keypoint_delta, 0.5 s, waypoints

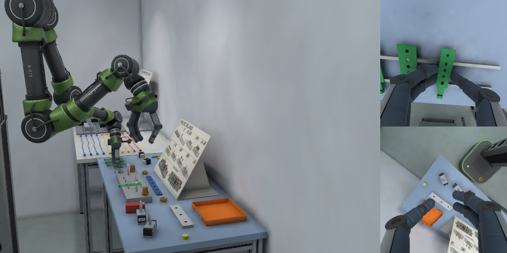R -147 309 1284, -1 100 0, -89 -1 46, 31, tips 0 -24 145, 12 24 147, -12 24 146. L -386 633 2061, 0 100 0, 30 0 -95, 21, tips 0 20 145, 12 -18 146, -12 -20 146. Base. Camera 1453, 0 21 98, 100 0 0

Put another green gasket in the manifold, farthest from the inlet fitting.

R500500500504500498496500502t500500500i500500500m500499500 L501441481505501510508500501t500499500i500501500m500500500 B500500500
